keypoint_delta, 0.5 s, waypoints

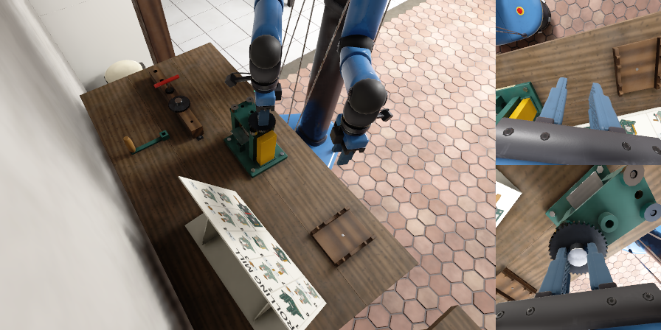R 35 670 585, 0 100 -1, -7 1 100, 27. L 247 690 462, 0 100 0, 15 0 -99, 33. Base. Camera 880, -1 85 53, 100 1 0

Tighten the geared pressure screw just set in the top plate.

R498500501480501538522501463 L499499501500501504502501495 B500500500
